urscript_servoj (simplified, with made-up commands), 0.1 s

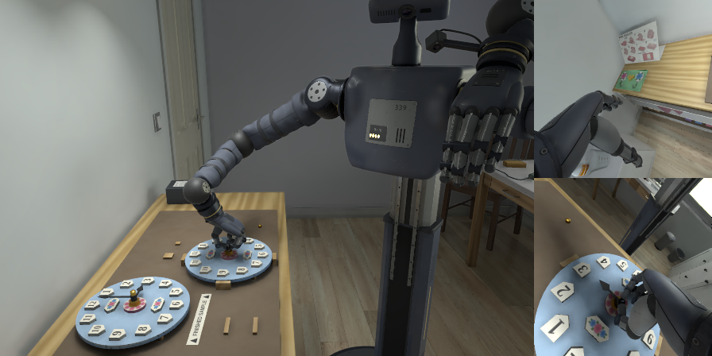R joints 26 58 -43 94 85 -98 -117, 364 -363 60, 5 -13 -99, -80 59 -12, 3, tips 17 33 107, 19 58 108, 6 44 65, -11 42 57, -22 41 52. L joints 89 64 -55 122 76 -98 52, 475 268 456, 0 0 -100, -100 0 0, 96, tips 15 12 123, 21 -106 124, 4 -106 125, -12 -107 122, -28 -104 102. Torso joints 807. Base. Camera 1042 403 607, -71 -64 -30, -66 75 -2
right: servoj([0.4461, 1.0196, -0.7444, 1.6412, 1.4849, -1.7103, -2.0465])
right: rq_move(247)
right: set_thumb([0.017, 0.033, 0.107])
right: set_index([0.019, 0.058, 0.108])
right: set_middle([0.006, 0.044, 0.065])
right: set_ring([-0.011, 0.042, 0.057])
right: set_little([-0.022, 0.041, 0.052])
left: servoj([1.5478, 1.1090, -0.9526, 2.1225, 1.3322, -1.7178, 0.9060])
left: rq_move(0)
left: set_thumb([0.015, 0.012, 0.123])
left: set_index([0.021, -0.106, 0.124])
left: set_middle([0.004, -0.106, 0.125])
left: set_ring([-0.012, -0.107, 0.122])
left: set_little([-0.028, -0.104, 0.102])
set_torso([0.807])
set_base([0.000, 0.000, 0.0000])

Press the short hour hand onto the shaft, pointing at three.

right: servoj([0.4394, 1.0243, -0.7467, 1.6593, 1.4663, -1.6953, -2.0381])
right: rq_move(255)
right: set_thumb([0.019, 0.045, 0.101])
right: set_index([0.021, 0.046, 0.101])
right: set_ring([-0.011, 0.042, 0.058])
right: set_little([-0.022, 0.041, 0.053])
set_base([0.000, 0.000, -0.0003])
